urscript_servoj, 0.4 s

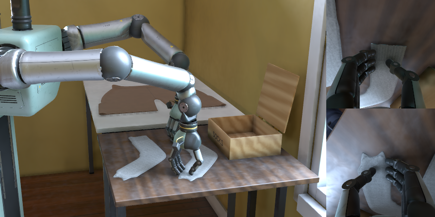R joints 98 2 -120 63 -67 22 -11, 616 -36 19, -3 0 -100, -95 30 3, 21, tips 0 -20 145, 23 19 147, 0 19 147, -23 19 147. L joints 104 35 -124 90 -64 13 3, 569 250 21, -3 -2 -100, 78 63 -3, 22, tips 0 21 145, 23 -19 147, 0 -19 147, -23 -19 147. Torso joints 636. Base. Camera 722 -1385 677, -13 94 -31, 99 14 0
servoj([1.7027, 0.0392, -2.0899, 1.0908, -1.1734, 0.3759, -0.1838]) # right
rq_move(212) # right
set_thumb([0.000, -0.020, 0.145]) # right
set_index([0.023, 0.019, 0.147]) # right
set_middle([0.000, 0.019, 0.147]) # right
set_ring([-0.023, 0.019, 0.147]) # right
servoj([1.8123, 0.6187, -2.1579, 1.5654, -1.1222, 0.2286, 0.0438]) # left
rq_move(210) # left
set_thumb([0.000, 0.021, 0.145]) # left
set_index([0.023, -0.019, 0.147]) # left
set_middle([0.000, -0.019, 0.147]) # left
set_ring([-0.023, -0.019, 0.147]) # left
set_torso([0.636])
set_base([0.000, 0.000, 0.0000])

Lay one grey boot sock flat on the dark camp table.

servoj([1.6822, 0.0314, -2.0885, 1.0648, -1.1735, 0.3694, -0.1991]) # right
rq_move(211) # right
set_thumb([0.000, -0.021, 0.145]) # right
servoj([1.7982, 0.6150, -2.1612, 1.5549, -1.1075, 0.2175, 0.0412]) # left
set_base([0.000, 0.000, -0.0003])
